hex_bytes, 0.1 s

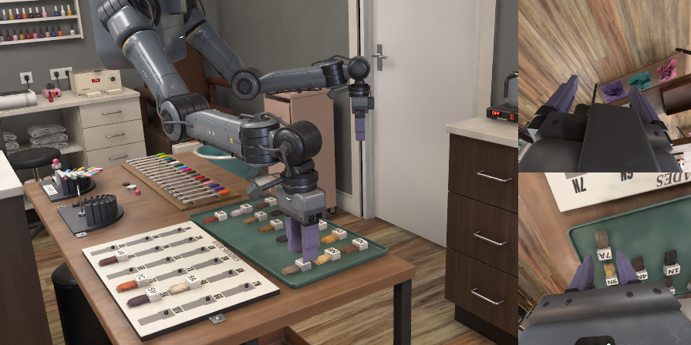R 51 469 992, 0 100 0, -48 0 88, 41. L 295 456 1810, 0 100 0, -14 0 -99, 94. Base. Camera 511, -2 30 95, 100 7 0

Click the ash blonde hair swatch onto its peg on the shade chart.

804800834800800800904800800800800800800000800800800
